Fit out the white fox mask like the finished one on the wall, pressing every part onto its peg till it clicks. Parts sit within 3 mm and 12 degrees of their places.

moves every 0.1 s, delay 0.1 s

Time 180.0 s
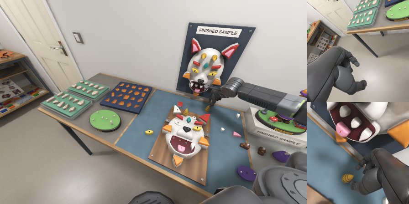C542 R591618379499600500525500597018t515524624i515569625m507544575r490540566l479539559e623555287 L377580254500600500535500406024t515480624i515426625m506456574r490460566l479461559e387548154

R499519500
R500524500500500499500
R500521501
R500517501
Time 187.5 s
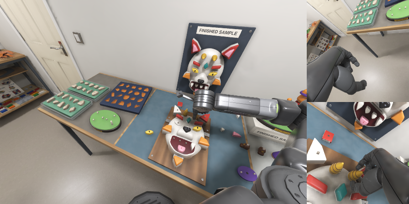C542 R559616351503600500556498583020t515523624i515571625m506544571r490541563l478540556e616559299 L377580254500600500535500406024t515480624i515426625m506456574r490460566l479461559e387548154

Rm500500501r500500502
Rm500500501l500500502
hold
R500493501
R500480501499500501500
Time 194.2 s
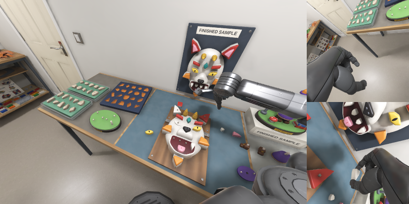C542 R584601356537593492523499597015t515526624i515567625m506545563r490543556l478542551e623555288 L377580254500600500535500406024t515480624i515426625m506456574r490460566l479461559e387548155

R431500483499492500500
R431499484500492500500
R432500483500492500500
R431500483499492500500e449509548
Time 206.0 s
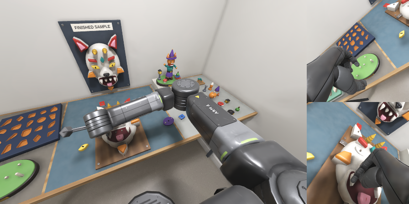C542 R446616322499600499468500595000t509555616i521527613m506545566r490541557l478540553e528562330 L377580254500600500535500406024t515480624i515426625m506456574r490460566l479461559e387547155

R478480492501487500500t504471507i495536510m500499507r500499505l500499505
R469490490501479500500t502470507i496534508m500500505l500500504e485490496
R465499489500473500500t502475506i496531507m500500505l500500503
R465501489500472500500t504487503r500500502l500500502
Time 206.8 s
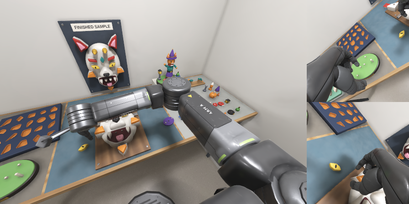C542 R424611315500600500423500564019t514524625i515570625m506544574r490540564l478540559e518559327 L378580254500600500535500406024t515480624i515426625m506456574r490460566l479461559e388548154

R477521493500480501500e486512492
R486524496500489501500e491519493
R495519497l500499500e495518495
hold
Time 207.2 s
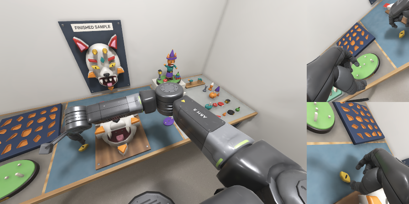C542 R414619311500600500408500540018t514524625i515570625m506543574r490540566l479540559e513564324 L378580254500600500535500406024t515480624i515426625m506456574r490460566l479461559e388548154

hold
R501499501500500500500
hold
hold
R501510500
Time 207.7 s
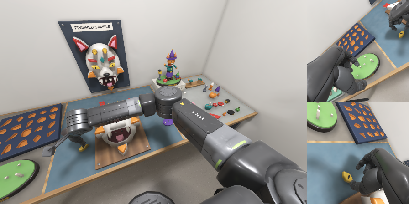C542 R414621311500600500408500539018t514524625i515570625m506543574r490540566l479539559e513566323 L378580254500600500535500406024t515480624i515426625m506456574r490460566l479461559e388548154

R501519500e500519496
R501524500e500527494
R501521501e500523494
R501516501
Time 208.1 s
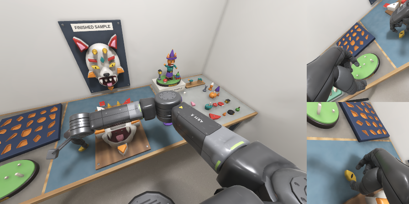C542 R414627311500600500408500540018t514524625i515570625m506543574r490540566l479539559e513572322 L378580254500600500535500406024t515480624i515426625m506456574r490460566l479461559e388548154

R501511500
R501506500
hold
hold
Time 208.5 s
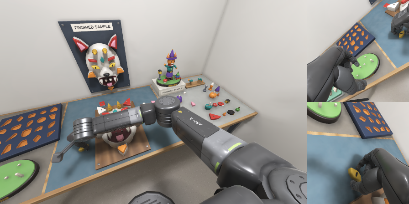C542 R414632311500600500408500540018t514524625i515570625m506543574r490540566l479539559e513576321 L378580254500600500535500406024t515480624i515426625m506456574r490460566l479461559e388548154

Rt501504500i500499500
Rt501506500i500493500
Rt500506500i500490500
Rt500505500i500494500
Rt500501500i499500500
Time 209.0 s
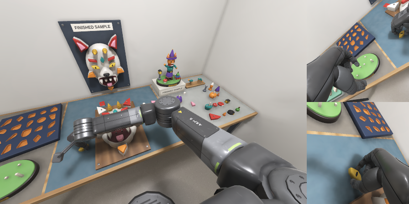C542 R414632311500600500408500540011t515529625i515565625m506543574r490540566l479539559e514576321 L378580254500600500535500406024t515480624i515426625m506456574r490460566l479461559e388548154

Rt501506498i501497499r500500499
Rt501509497i501492497m500500497r500500497l501501498
Rt501510497i502490497
Ri501490497m500500497r500500497l501501497
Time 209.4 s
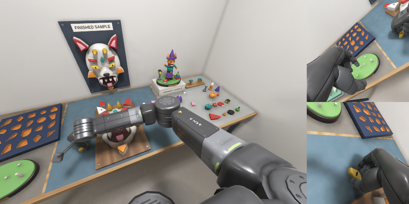C542 R414632311500600500408500540009t515530624i516565625m506543574r490540565l479539559e514576321 L378580254500600500535500406024t515480624i515426625m506456574r490460566l479461559e388548154

Rm500500497r500500497
Rm500500497l500500498
Rm500500497r500500497l500500498
hold
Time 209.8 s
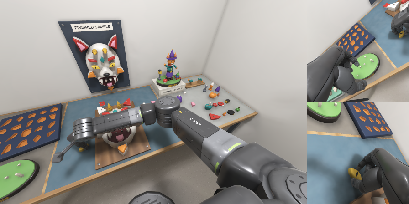C542 R414632311500600500408500540009t515530624i515564625m506544569r490540561l479540556e514576321 L378580254500600500535500406024t515480624i515426625m506456574r490460566l479461559e388548154

Rm500500497r500501497l500501498
R501492500
R501478500m500500497r500501497l500501498
R501463502500506500500
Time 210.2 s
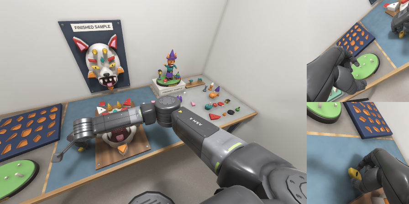C542 R414630311500600500408500540009t515530624i515564625m507544566r490541558l479541553e514576321 L378580254500600500535500406024t515480624i515426625m506456574r490460566l479461559e388548154

R503455504499516500500m500501498r500501498l500501498
R509455512499525500500e495475503
R518463524500530500500
R526473536500532500500m500501499r499501499
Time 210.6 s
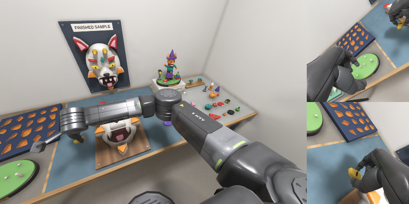C542 R416614314500600499420500560009t515530624i515564625m507544564r490542556l478542551e513568323 L378580254500600500535500406024t515480624i515426625m506456574r490460566l479461559e388548154

R531482542500533500500
R533488545500532499500
R533490544500532499500e509492505
R530492541500527499500e510492505
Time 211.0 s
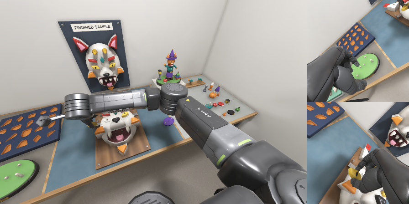C542 R428607330500600499454500589010t515530624i515564625m507545563r490542556l478542551e517564326 L378580254500600500535500406024t515480624i515426625m506456574r490460566l479461559e388548154

R526493536500518500500
R519495526500508500500
R510497513
hold
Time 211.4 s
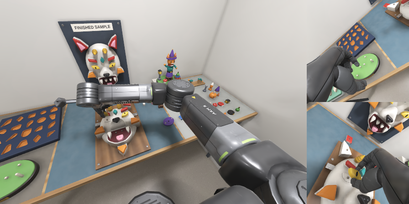C542 R437605343499600499474500597010t515530624i515564625m507545563r490543556l478542551e522562328 L378580254500600500535500406024t515480624i515426625m506456574r490460566l479461559e388548154

hold
hold
R501499500
hold
R502504500501501500500
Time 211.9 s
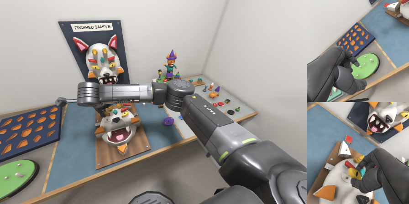C542 R437605343500600500474500597010t515530624i515564625m507545563r490543556l478542551e523562328 L377580254500600500535500406024t515480624i515426625m506456574r490460566l479461559e388548154

R501514499
R501521498501500499500
R501519500501500499500
R501514500
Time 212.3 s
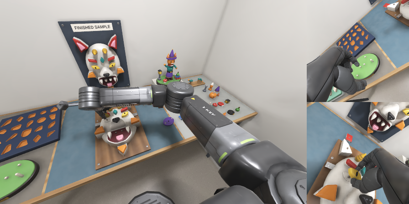C542 R437609343500600501475499597010t515530624i515564625m507545563r490543556l478542551e522564328 L377580254500600500535500406024t515480624i515426625m506456574r490460566l479461559e388548154

R500509501
R501506500
R501505500
R501504500
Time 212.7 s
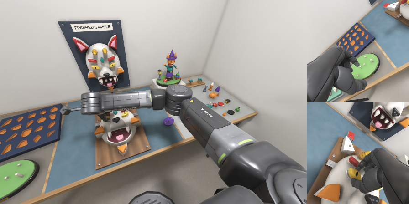C542 R437614343501600501475499597010t515530624i515564625m507545563r490543556l478542551e522567327 L378580254500600500535500406024t515480624i515426625m506456574r490460566l479461559e388548154

R501504501
R501504500
hold
hold
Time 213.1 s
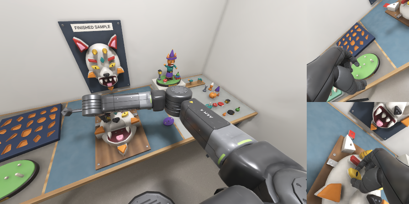C542 R437616343501600501475499597009t515530624i515564625m507545563r490543556l478542551e522568327 L378580254500600500535500406024t515480624i515426625m506456574r490460566l479461559e388548154

R501499500t500507498i501493498
R501498500t500502500i500497500
Rt500499500i500501500
Rt500498500i500501500
Rt500498500i500501500
Rt500497500i500502500
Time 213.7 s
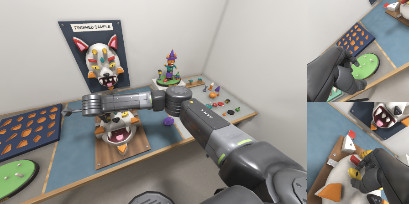C542 R437615343501600501475499597012t515529624i515566625m507545563r490543556l478542551e522568327 L378580254500600500535500406024t515480624i515426625m506456574r490460566l479461559e388548154

Rt500496500i500504500
hold
Rt500497500i500502500m500499505r500498503l500500502
Rt501498500m500499506r500498506l501498505
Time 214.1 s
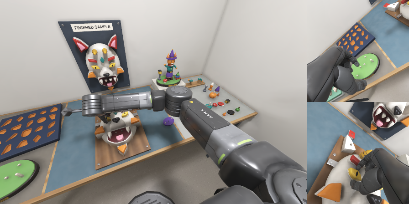C542 R437615343501600501475499597018t514525624i515570625m507545563r490542556l478542551e522568327 L378580254500600500535500406024t515480624i515426625m506456574r490460566l479461559e388548154

Rm500500506r500499505l500499503
Rm500500503r500500503l501498505
R501495500m500500502r500500502l500499504
R501490501t500502500i500497500m500499505r500499505l501499504e499492501
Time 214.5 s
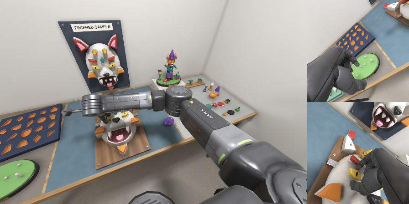C542 R437615343501600501475499597019t515524624i515570625m507544569r490541561l478540556e522568327 L378580254500600500535500406024t515480624i515426625m506456574r490460566l479461559e388548154

R501487501t500505500i500495500e498490501
R501488502499500501500i500495500r500500503
R501492502t500504500i500495500
R501496503t500504500i501495500
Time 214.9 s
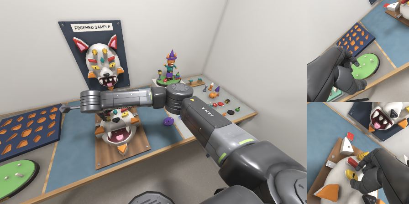C542 R437611343500600501475499597012t515528624i515565625m507543574r490540566l479539559e522565328 L377580254500600500535500406024t515480624i515426625m506456574r490460566l479461559e388548154

R501499502499500500500i501495500
R501500501t500503500i501495500
R501501500t499504500i500495500
R501502500i500495500
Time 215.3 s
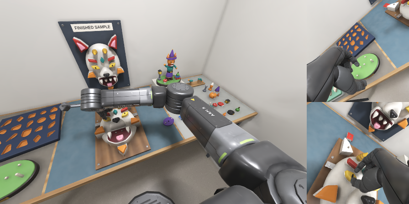C542 R437611344500600500475500597005t515532624i516560626m507544574r490540566l479539559e523565328 L377580254500600500535500406024t515480624i515426625m506456574r490460566l479461559e388548154

R501503500t500504500i500495500
R501503501t500504500i500495500
R501505501t500504500i501495500
R501507500t500504500
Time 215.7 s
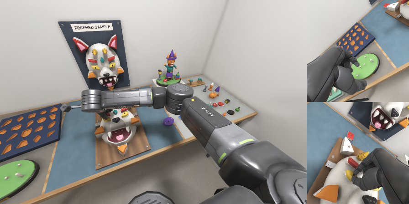C542 R437612344500600500475500597000t515536624i516554626m507544574r490540566l479539559e523565328 L377580254500600500535500406024t515480624i515426625m506456574r490460566l479461559e388548154

R501510500
R501512500t501504498i501495498
R501515500t501507497i501492497m500500497r500500497l500500498
R501517500
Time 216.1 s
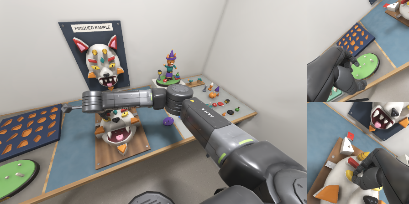C542 R436613344499600501475499597000t515537624i517553626m507544574r490540566l479539559e522566328 L377580254500600500535500406024t515480624i515426625m506456574r490460566l479461559e387548155

R501517499m500500497r500500497l501500497
Rm500500497r500500497
Rm500500497l501500498
hold
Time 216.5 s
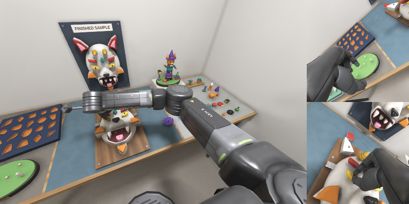C542 R436613345499600501475499597000t514536624i516553626m507544570r490540562l479539556e522567328 L377580254500600500535500406024t515480624i515426625m506456574r490460566l479461559e387548155

Rm500500497r500501498l500501498
R501506499t501507499i501494498m500500499r500501499l500501499
R501487499499501499500t501501499i500502499m500500502r500500502l500500502
R504469502499504499500t501493500i499510500m499500506r500499503l500500503e498480502
R508456507500507500500t500489500i498515500m499500506r500498503l500500503
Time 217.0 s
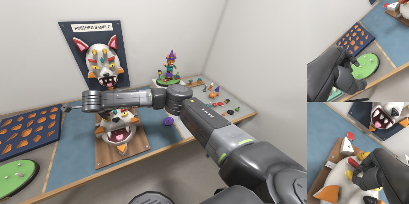C542 R436612344500600500476500597000t515538624i517552625m507544568r490540561l479540555e522566328 L377580254500600500535500406024t515480624i515426625m506456574r490460566l479461559e387548155

R520464518500512500500t500491501r500500502l500500502
R533483531500516500500i499506500m500500502r500500502l500500502
R544500543500519500500
R548510548500519500500r500501502l500499501e528505507
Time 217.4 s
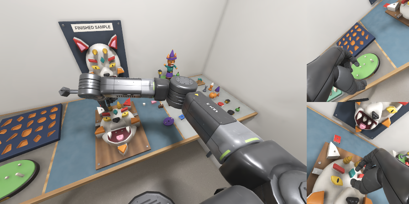C542 R443599350500600500490500600012t515528624i515565625m506544574r490539564l478540558e526559330 L378580254500600500535500406024t515480624i515426625m506456574r490460566l479461559e388548155

R549514549500519500500e527504506
R547515547500519500500e524505504
R546515546500520500500e519505503
R546516545500520500500e516506502
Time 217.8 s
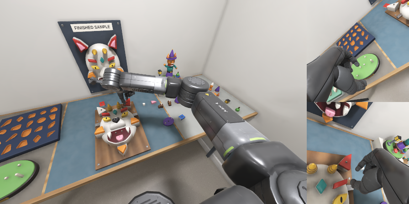C542 R462604369500600500517500599013t515527624i515566625m506544574r490540566l478539559e536561332 L377580254500600500535500406024t515480624i515426625m506456574r490460566l479461559e387548154

R544519543500518500500e513507501
R537523537500515500500
R528527527501511500500
R518531516501507499500
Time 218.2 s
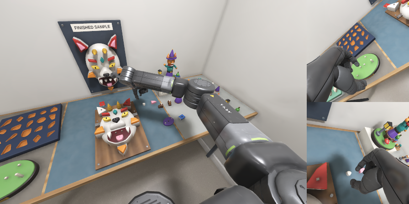C542 R478611386499600499540501591012t515527624i515566625m506544574r490540566l478539559e542564332 L377580254500600500535500406024t515480624i515426625m506456574r490460566l479461559e387548154

R509524508
R503513503500501500500
hold
R501500500
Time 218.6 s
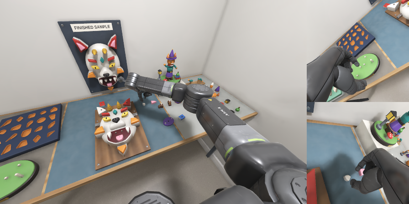C542 R483621390500600500546500589012t515527624i515566625m506544574r490540566l478539559e542568331 L377580254500600500535500406024t515480624i515426625m506456574r490460566l479461559e387548154

hold
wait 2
R501509500500502500500
R502518500500503500500
R501524500
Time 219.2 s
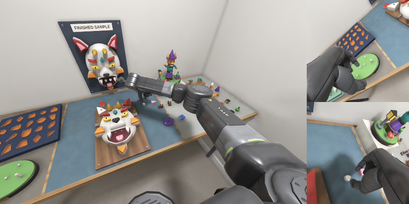C542 R483622391500600500547500588012t515527624i515566625m506544574r490540566l478539559e542569331 L377580254500600500535500406024t515480624i515426625m506456574r490460566l479461559e387548154

R501520500
R501516500
R501511500
R501506500
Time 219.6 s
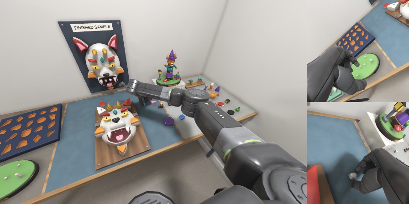C542 R483630390500600500549500587012t515527624i515566625m506544574r490540566l478539559e540573330 L377580254500600500535500406024t515480624i515426625m506456574r490460566l479461559e387548154

R501502500
hold
Rt500505500i500495500
hold
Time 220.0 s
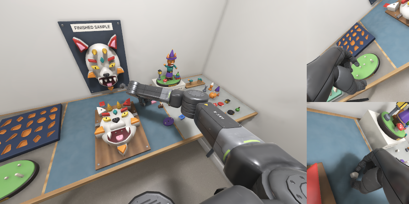C542 R483632390500600500549500587012t515528624i515566625m506544574r490540566l478539559e540574330 L377580254500600500535500406024t515480624i515426625m506456574r490460566l479461559e387548154

Rt500505500i501495500
Rt500505500i501495500
Rt500505500i501495500
Rt500503499i500497499
